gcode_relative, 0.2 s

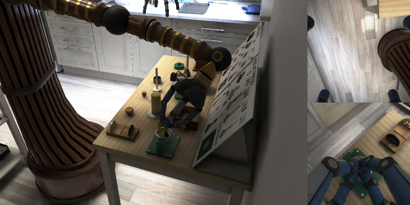R 711 -585 995, -62 -32 -71, 12 86 -49, 3, tips 0 -11 178, 11 0 178, 0 11 178, -12 1 179. L 662 345 1142, 0 0 -100, 35 -94 0, 195, tips 0 110 179, 110 0 179, 0 -110 179, -110 0 179. Base. Camera 719 -1293 1576, -6 82 -57, 100 6 -3

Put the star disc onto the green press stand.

T1 G91 G1 X0.6 Y0.0 Z-0.5 A0.0 B0.0 C0.0 S0.0
T1 M100 (index) 0.9 0.2 1.1
T1 M100 (middle) 1.0 0.1 0.2
